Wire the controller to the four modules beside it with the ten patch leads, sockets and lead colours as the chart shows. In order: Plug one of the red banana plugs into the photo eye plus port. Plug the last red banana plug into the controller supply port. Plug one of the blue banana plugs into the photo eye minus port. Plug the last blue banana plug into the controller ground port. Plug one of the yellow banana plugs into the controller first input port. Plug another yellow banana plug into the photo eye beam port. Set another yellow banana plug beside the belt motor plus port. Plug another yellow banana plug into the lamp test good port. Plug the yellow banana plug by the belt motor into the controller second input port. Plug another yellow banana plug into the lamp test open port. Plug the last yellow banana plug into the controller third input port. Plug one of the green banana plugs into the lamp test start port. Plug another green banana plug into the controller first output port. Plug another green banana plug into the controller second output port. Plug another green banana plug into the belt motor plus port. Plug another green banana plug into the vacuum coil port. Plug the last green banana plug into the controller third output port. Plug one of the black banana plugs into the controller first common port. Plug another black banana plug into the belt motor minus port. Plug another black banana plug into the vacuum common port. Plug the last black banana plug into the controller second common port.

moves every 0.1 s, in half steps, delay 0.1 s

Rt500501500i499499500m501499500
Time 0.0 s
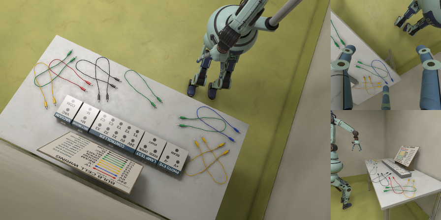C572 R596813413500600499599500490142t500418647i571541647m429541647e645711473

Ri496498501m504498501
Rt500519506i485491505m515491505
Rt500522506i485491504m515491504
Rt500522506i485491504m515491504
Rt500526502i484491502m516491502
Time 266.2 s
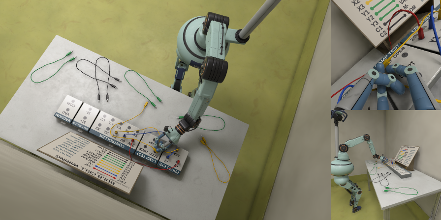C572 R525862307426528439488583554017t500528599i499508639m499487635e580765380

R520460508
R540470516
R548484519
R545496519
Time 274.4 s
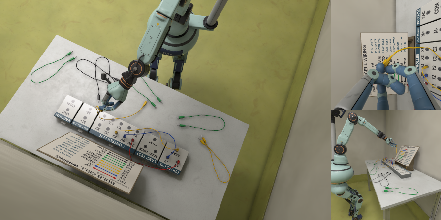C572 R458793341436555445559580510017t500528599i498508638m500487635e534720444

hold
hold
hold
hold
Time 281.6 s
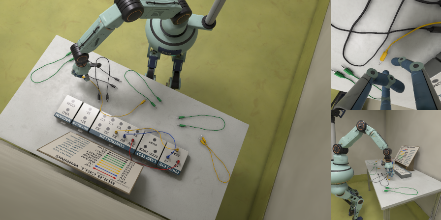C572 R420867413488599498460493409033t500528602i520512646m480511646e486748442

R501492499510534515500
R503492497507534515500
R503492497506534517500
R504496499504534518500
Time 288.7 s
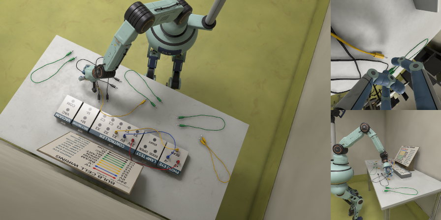C572 R422869413443579524426439529033t500528601i520511647m481511647e497748429

hold
hold
hold
R506520500
R511538497
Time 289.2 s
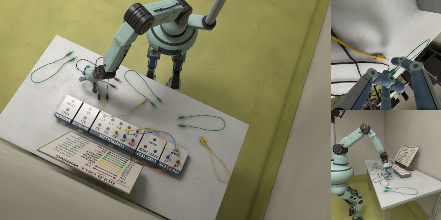C572 R422871413443579523427439529033t500528602i520511647m481511647e497750428

R508540497
R503530500
R501516501
hold
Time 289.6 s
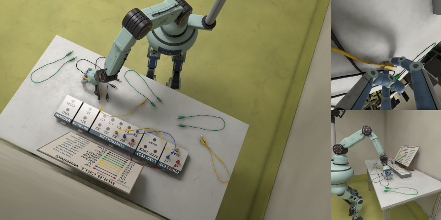C572 R424878412443579524427439529033t500528602i520511647m481511647e495755425

hold
hold
Ri493496500m508495499
Ri487492493m513492493
Ri487492493m513492493
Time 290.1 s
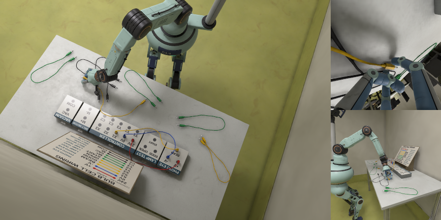C572 R424879412443579523426439529031t500528602i519511647m482510646e495755425

Ri487493492m513493492
Ri487494492m513494492
R500502500i486496492m513495492
Rm513496492
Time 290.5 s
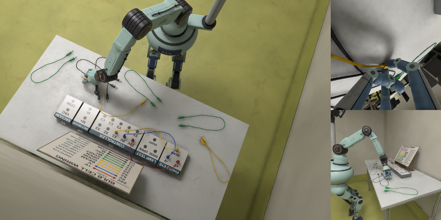C572 R424878413443579524427439529018t500528602i511504642m490504642e495755425

Rt500500498m513497492
Rt500499497
Ri487496493
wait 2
R500490500
R499474499
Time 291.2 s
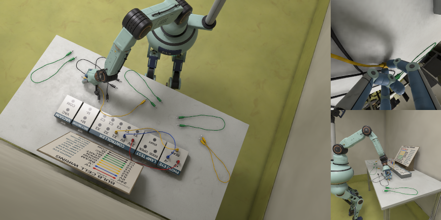C572 R424878413443579524427438529017t500527599i511504642m490503641e495755425

R500460500t500501502
R500450500
R500450500
R499454499t500500498
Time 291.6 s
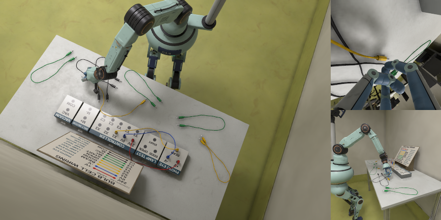C572 R424870412443579523427439529011t500528601i506502640m495502639e498749428

R499472499
R500490500
hold
hold
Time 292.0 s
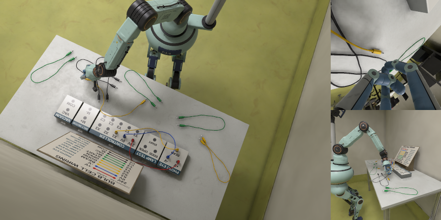C572 R424864412443579523426439529011t500528599i506502640m495502639e500745430

Rt500500501i505504505m497503504
Rt500500502i512509507m488509507
Rm487509507
Rt500500502i509506503m489507504
Rt500500501
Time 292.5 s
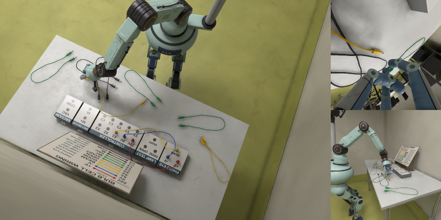C572 R424864412443579523426439529025t500528601i515509646m486508645e500745430

Rt500500498
hold
hold
hold
R500516500
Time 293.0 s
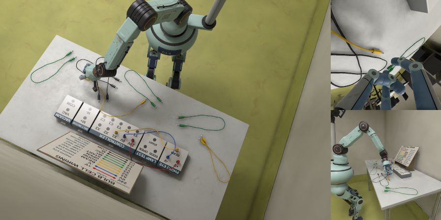C572 R424864412443579523426439529033t500528599i519511647m480512646e500745430

R500530500t500500501
R500530500t500500502
R500526500
R500514500t500500502
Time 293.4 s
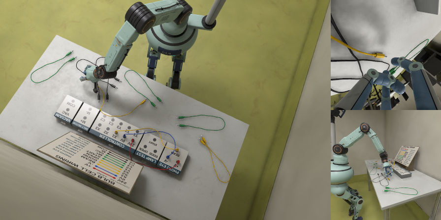C572 R424870412444579524426439529033t500528601i519511647m480512646e498749428

hold
hold
R504522499
R507542498
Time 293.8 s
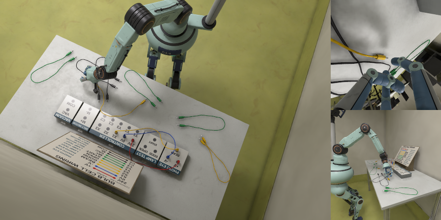C572 R424871412443579523427439529033t500528602i519511647m480512646e498749428

R506544497
R504532496
R503516497
R503506500
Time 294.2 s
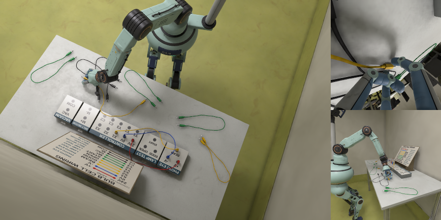C572 R425879412443579524427439529033t500528602i519511647m480512646e495755424

Ri501500500
hold
Ri502499500m506496501
Ri502500500m513492494
Ri494496501m513492493
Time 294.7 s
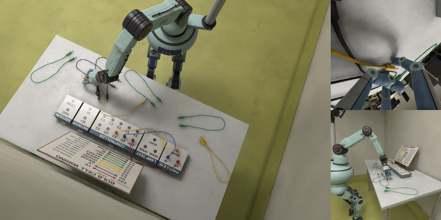C572 R425879412443579523427439529033t500528602i520512647m481511647e495755424

Ri487492493m505496498
Ri492495496m509494496
Ri494495500m512493491
Ri487493492m512494491
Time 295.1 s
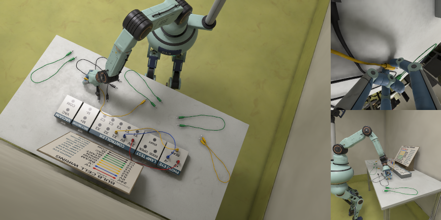C572 R425879412443579523427439529021t500528602i515508645m491505643e496755424

Ri486493492m510496493
Rt500500499i487492491m506501498
Ri490492494m504504501
Rm503505501
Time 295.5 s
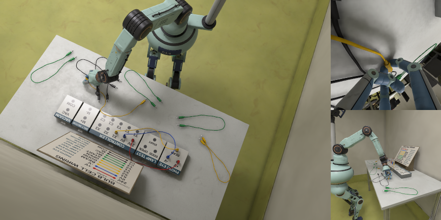C572 R425879412443579523427439529017t500528602i514508645m495498637e496755424

Rt500500501i490491494m502506502
Ri491491493m501507502
R499502501m501507502
R499490501t500500497i491490493
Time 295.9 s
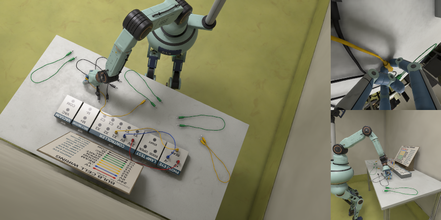C572 R425879412443579523427439529018t500528602i515508645m494499638e496755424

R500474500
R500460500m506502498
R500452500i493500497m508496495
R499448499i495503499m509493493
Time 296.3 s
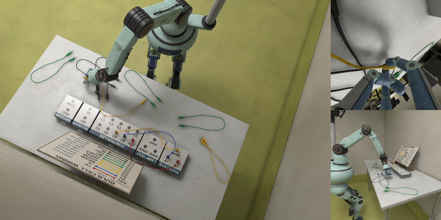C572 R425874412443579523427439529019t500528599i513499641m490505642e497751426

R497452500t500500501i496505500m510492492
R499470501t500500502m510493493
Ri493503498m510495493
hold
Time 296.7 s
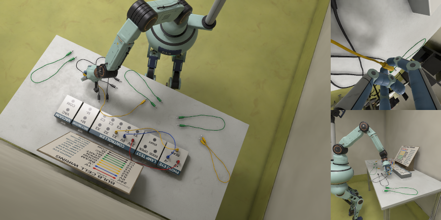C572 R425864412443579523426439529018t500528600i516503643m493498638e500745429

hold
hold
hold
hold
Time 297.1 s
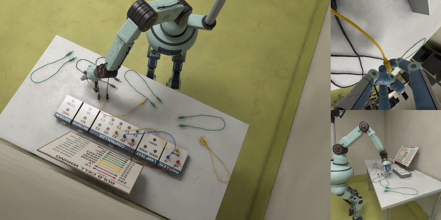C572 R425864412443579523426439529018t500528601i514507644m497494634e500745429

hold
hold
R513494481487502490500
R525488463473504482500
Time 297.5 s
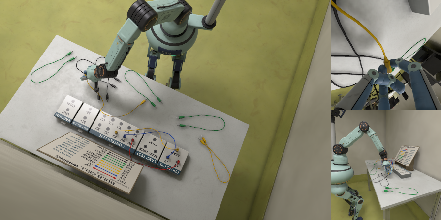C572 R425864412443579523426439529018t500528601i514508644m499493633e500745429

R528484457469504478500
R526486459469504478500
R524488462469506478500
R524490464469506478500
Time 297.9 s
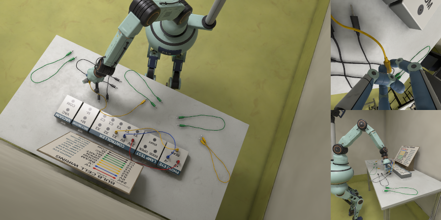C572 R431862403456590507420458542018t500528601i514508644m499493633e503740433

R524490464466506478500
R522490466466504478500
R521490467467504476500
R522490466467506476500
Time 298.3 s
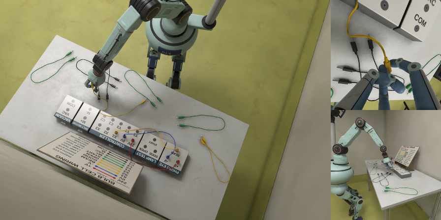C572 R436860394471595486417483553019t500528601i514508644m499493633e503737437

R521490464466506478500
R522492466466504478500
R522492466467504476500
R522492466467504476500
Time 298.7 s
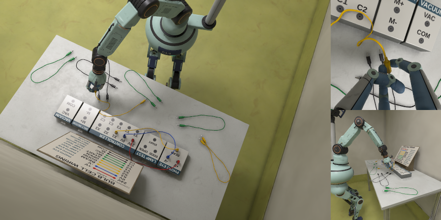C572 R442858386486592464418510557019t500528601i514508644m499493633e501736440

R522492466466504478500
R521492467466506478500
R522494466467506476500
R522494466469504478500
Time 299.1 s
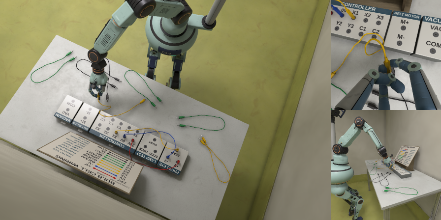C572 R447855378499582443424537554018t500528601i514508644m499493633e497738441

R522494466467504479500
R524492464466506478500
R524494462466506478500
R524494462467504479500
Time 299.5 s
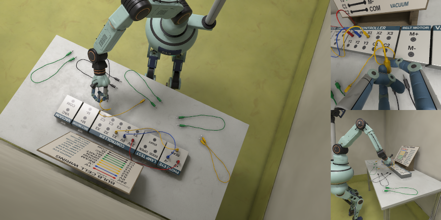C572 R453853369509563423436563544019t500528601i514508644m499493632e492744439

R525494460467504476500
R526496459467506476500
R524500456467506479500
R523506453469504481500
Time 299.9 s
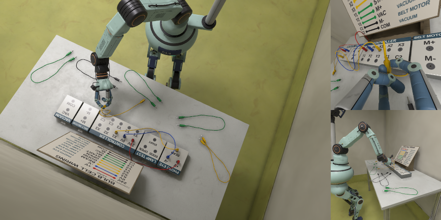C572 R457851361514544411448580531018t500528601i514508644m499493632e489750436

R516516455481502487500
R511522460493502496500
R505516477
R501506493
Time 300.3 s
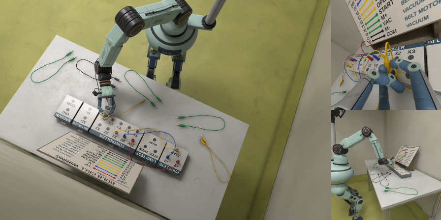C572 R461854351516529406456588519019t500528601i514508644m499492632e487759429

hold
hold
Rt500500501i494496501m493503507
Rm491504507
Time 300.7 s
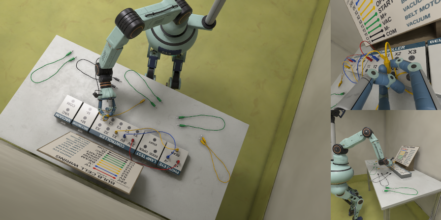C572 R461854350516529405456588519019t500528601i514508644m499492633e487760429

Rm489506508
Rt500500498m491508507
Rt500499497i496497499m496507505
Ri496497500m503504503
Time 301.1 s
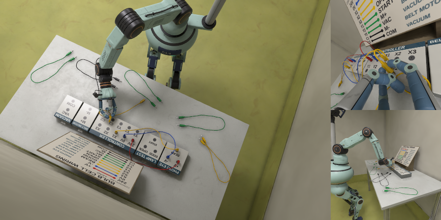C572 R461854350516529405456588519020t500528601i510506646m486499643e487760429

hold
hold
hold
R500468500
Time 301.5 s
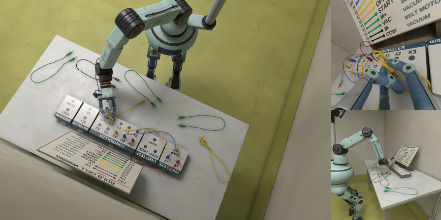C572 R461854350516529405456588519019t500527599i510505648m486501646e487760429

R497438500501498499500
R482436502513494498500
R463454503525488500500
R446480506533486501500
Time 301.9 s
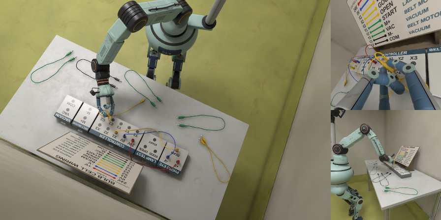C572 R459843350519535408456587524019t500527599i510505648m486501646e490752432

R436506508534486500500
R434518508535486498500
R436520508537486500500
R438522506537486500500
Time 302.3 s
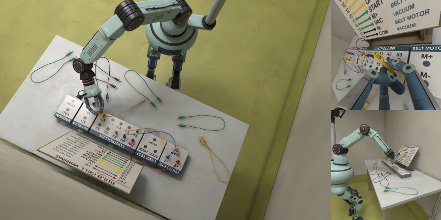C572 R446845352529557423453579540019t500527599i511505648m486501646e487754435

R438522506535486501500
R436526508535486501500
R439528508534486500500
R451536505528488500500
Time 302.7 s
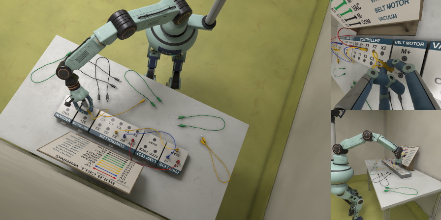C572 R433851355537575445448566554019t500527599i511505648m486501646e479768433

R466540500521492501500
R480540500516494501500
R492538500
R497530500
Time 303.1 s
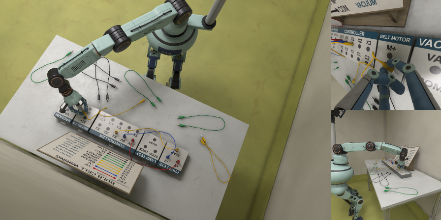C572 R426860356540582460444557560019t500527599i511505648m486501646e472794430

R499514499
hold
hold
Rt500501501i507504500m494504499
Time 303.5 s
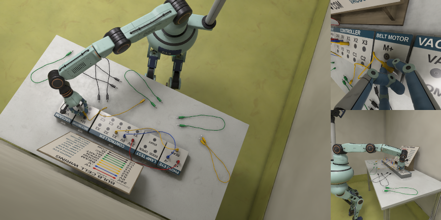C572 R426863356540582459444557560019t500527599i511505648m486500646e472799431

Rt500501502
Rt500501502i506504499m494504499
Ri507504500m493506501
Rt500499499i504503500m497506502
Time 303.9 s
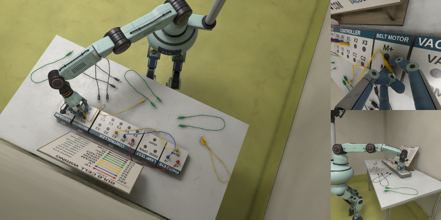C572 R426863356540582459444557560029t500528601i517509647m481504644e472799431

Rt500499498i502502500m500505502
Rm502503501
hold
Rm501501500
hold
Rt500501501
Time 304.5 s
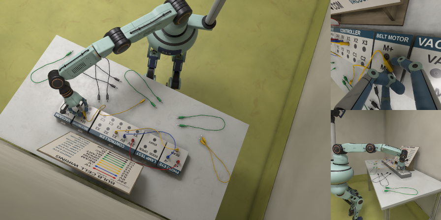C572 R426863356540582459444557560033t500527599i520511647m480511646e472799431

Rt500501502
R500496500t500501502
R500472500t500500502
R500444500
R500432500
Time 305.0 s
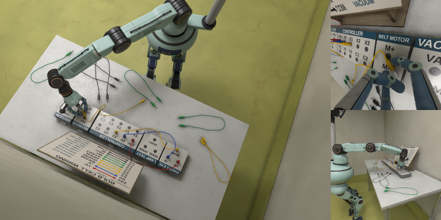C572 R426858356539582459444557560033t500528602i520511647m480511646e472797431

R500436500
R499462499
hold
hold
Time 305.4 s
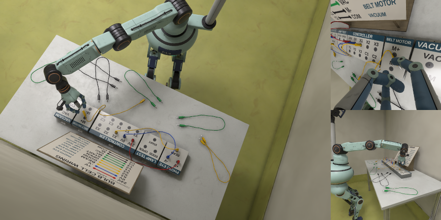C572 R426848356539582459444557560033t500528602i520511647m480511646e472792431

hold
R501500501
hold
hold
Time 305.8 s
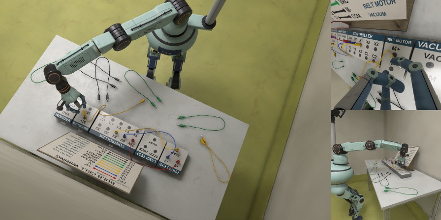C572 R426848356540582459444557560033t500528602i520511647m480511646e472792431

B500496500
B500492500
B500487500
B499483500
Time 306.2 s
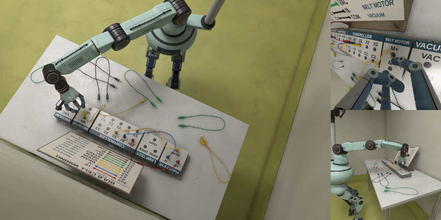C572 R424848356539582459444557560033t500528602i520511647m480511646e471791431

B499478500
B499475500
B500472500
B500470500
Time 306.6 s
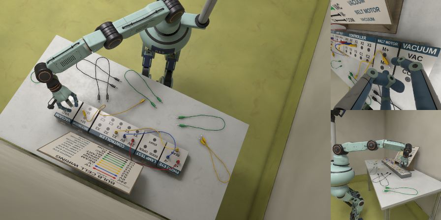C572 R414848357539582459444557560033t500528602i520511647m480511646e462792432

B499468500
B499465500
B499464500
B499463500
